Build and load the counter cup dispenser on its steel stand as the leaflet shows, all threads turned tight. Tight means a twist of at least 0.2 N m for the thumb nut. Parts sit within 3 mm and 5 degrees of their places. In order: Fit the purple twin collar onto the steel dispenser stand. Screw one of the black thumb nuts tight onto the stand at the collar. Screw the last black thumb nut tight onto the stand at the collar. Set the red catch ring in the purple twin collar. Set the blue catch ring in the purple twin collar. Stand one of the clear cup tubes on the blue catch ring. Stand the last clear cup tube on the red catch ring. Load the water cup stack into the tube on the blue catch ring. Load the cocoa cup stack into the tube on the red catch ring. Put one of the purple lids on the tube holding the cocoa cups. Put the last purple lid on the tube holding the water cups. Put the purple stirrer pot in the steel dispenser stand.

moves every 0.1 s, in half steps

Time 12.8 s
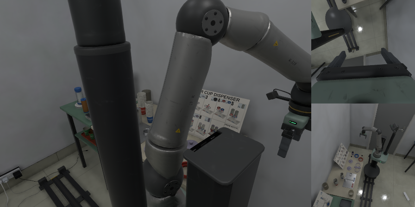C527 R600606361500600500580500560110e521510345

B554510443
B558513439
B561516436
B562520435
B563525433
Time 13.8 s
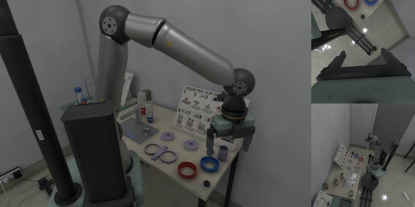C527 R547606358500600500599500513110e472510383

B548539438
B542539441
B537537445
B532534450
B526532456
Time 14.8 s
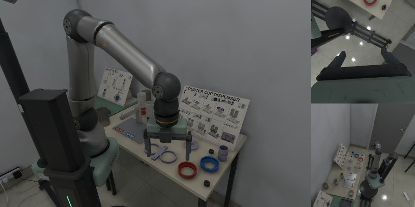C527 R502606357500600500598500481110e437510406

B502503495
hold
hold
hold
hold
hold
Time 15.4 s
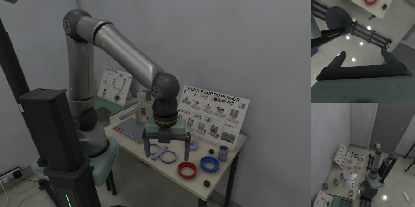C527 R502606356500600500598500481110e437510406

hold
R498512516500502500460
R497526534500504500460
R496540556500506500460
R494554572500508500476
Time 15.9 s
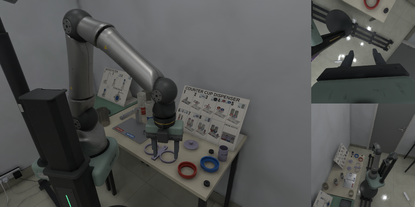C527 R501613366500600500597500477046e436509408

R495564583500510500500
R493570590500512500500
R493570595500516500500
R493570595500518500500
R492572593500516500500
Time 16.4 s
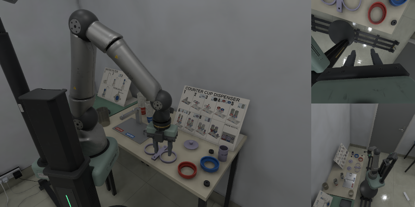C527 R500633391500600499593500464046e439509412

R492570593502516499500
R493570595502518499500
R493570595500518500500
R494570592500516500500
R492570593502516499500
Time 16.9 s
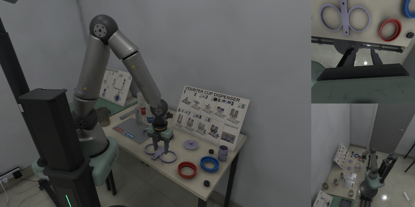C527 R498653418500600500586500449046e453514419

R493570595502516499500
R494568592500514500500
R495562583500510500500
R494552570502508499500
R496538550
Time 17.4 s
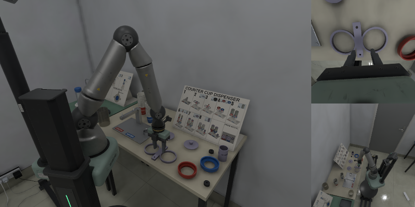C527 R496670440500600500580500440046e468524435

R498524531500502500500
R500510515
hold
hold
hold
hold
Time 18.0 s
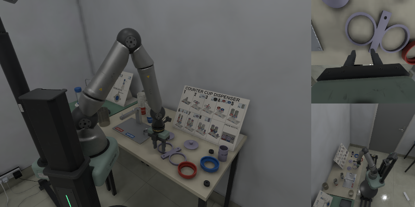C527 R496672443500600500579500439046e471526438

R513486501500508500500
R533474501500518500500
R559486500500532500500
R578506503502542499500
R562532502500536500500
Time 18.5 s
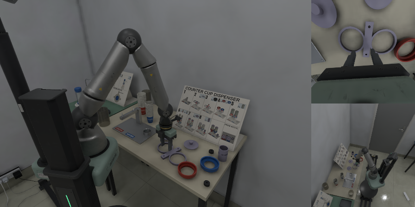C527 R508670444500600500563500423046e472528439

R532548499500522500500
R511548500500510500500
R502536499
R500518500
R500506500499500498460
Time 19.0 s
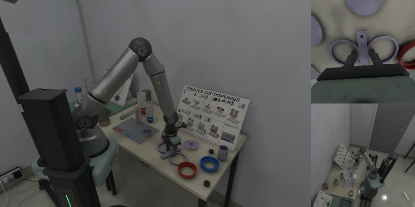C527 R512680443499600500555500416046e481536441

R500500500499500498460
R500500500500500500466
R500500500
R498496501
R497480503
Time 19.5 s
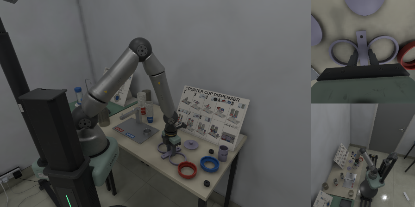C527 R512680443500600500555500416032e481536441

R492460508
R475438524500496500500
R457424543500494500500
R442422558500494500500
R433428566500492500500
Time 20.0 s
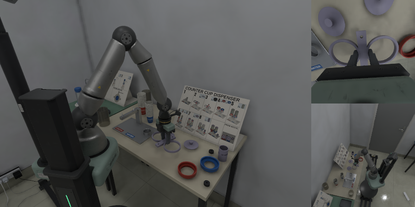C527 R503662452501600500558500418032e463523444

R427434573500490500500
R424440577501490502500
R421444578499490503500
R421446580499490503500
R420450581500490500500
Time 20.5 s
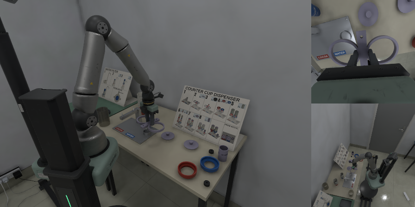C527 R482645474500600500565500424032e438513445

R420454581502488499500
R418458582501488502500
R417462584501490502500
R417470586500492500500
R418480582500492500500
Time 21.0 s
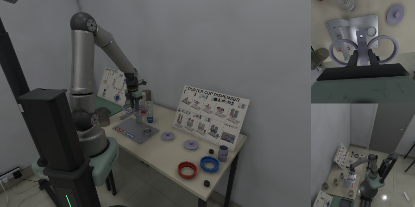C527 R459634497501600500572499431032e426510443

R430500570501494502500
R447518554501496502500
R470528532
R488526512
R497514503
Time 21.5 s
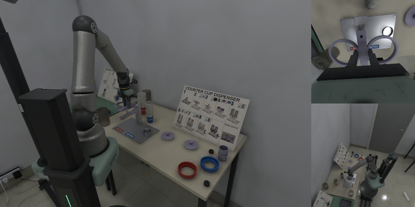C527 R446638509500600500575500434032e424513452

hold
R500500500
hold
hold
R502504499
R502508499500498500500
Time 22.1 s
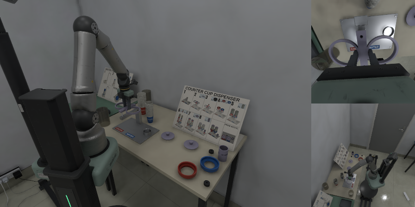C527 R446639509500600500575500434032e425513453

R502510499
R502510499
R500510500
R500510500
R500510500
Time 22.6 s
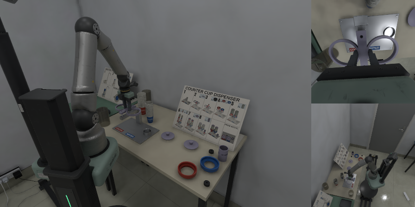C527 R446642509500600500575500434032e425514455

R500510500
R500510500
R500510500
R500510500
R500510500
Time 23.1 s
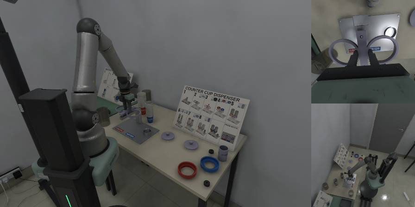C527 R446645509500600500575500434032e426515457

R500510500
R500510500
R500510500
R500508500
R500504500
hold
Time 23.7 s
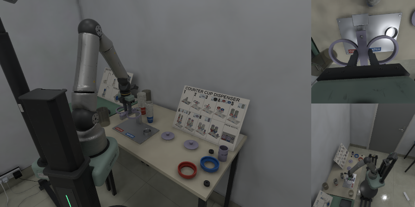C527 R446647509500600500575500434032e427516459

hold
R500500500
hold
hold
hold
R500500500500500500510
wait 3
R500494500
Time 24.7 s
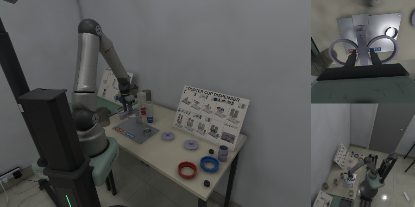C527 R446647509500600500575500434042e426516459

R502476499
R513462485
R536460458
R558466433
R571480417
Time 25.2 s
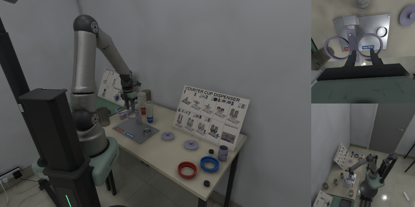C527 R454639501500600500575500434042e427512448

R576494410
R579502407
R579508407
R579512407
R579514407
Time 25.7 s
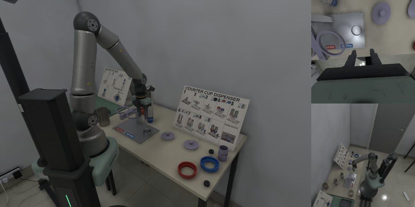C527 R476639475500600500575501434042e432510439

R579514407
R579516407
R578518407
R578520407
R578522409
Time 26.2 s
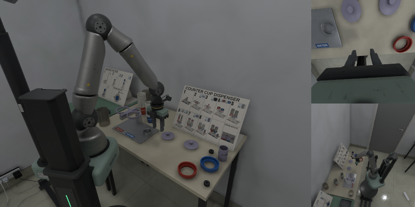C527 R498644449500600500575501434042e445513437

R580524408
R578524409
R578526409
R578528409
R576530408
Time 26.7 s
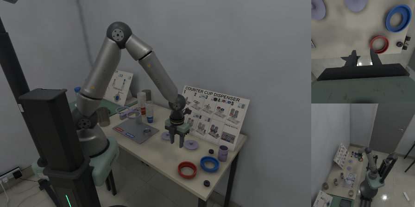C527 R520651423500600500575501434042e465521431

R575532411
R576536410
R575540413
R572542419
R561546430
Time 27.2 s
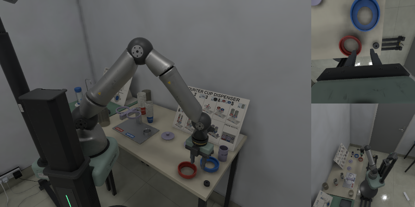C527 R541662398499600500575501434042e484536419

R546546445
R529538466
R515526485
R507512495
hold
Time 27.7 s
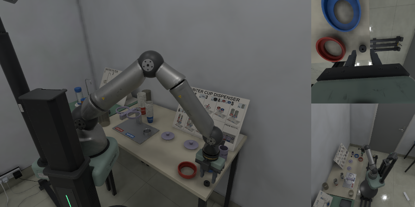C527 R548671389500600500575500434042e492545413

hold
R498512501
R498524501
R498530501
R498532501
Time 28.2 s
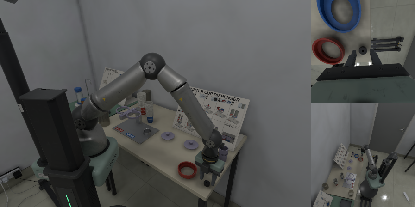C527 R548675390500600500575500434042e494547413

R497528499
R500520500
R500510500
R500504500500500500460
R500500500500500500460
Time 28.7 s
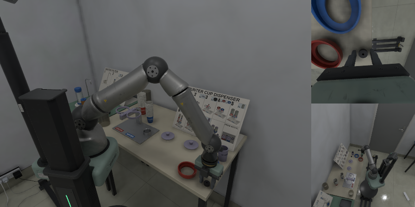C527 R548680390500600500575500434030e496550412

R500500500500500500469
hold
R500496500
R499478503500498500500
R492458508500492500500
